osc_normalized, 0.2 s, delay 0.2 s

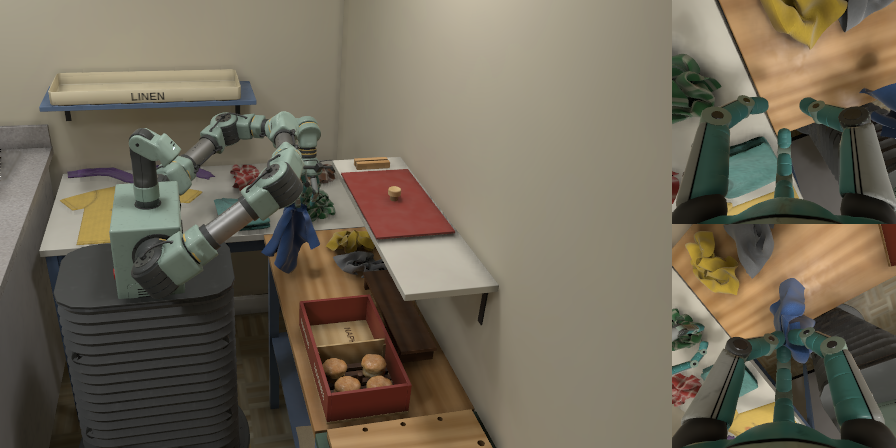R 446 104 256, 20 0 -98, -87 -47 -17, 3, tips 0 -6 145, 10 8 146, -9 5 146. L 525 330 139, 0 -21 -98, 25 -95 21, 42, tips 0 29 147, 25 -14 146, -25 -14 147. Base. Camera 127 -1621 1156, 22 85 -49, 97 -22 4

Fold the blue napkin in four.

[0.000, 0.000, 0.000, 0.000, 0.000, 0.000, 0.93, 0.000, 0.000, 0.000, 0.000, 0.000, 0.000, 0.000, 0.000, 0.000, 0.000, 0.000, 0.000, 0.000, 0.000, 0.000, 0.41, 0.000, 0.000, 0.000, 0.000, 0.000, 0.000, 0.000, 0.000, 0.000, 0.000, 0.000, 0.000]
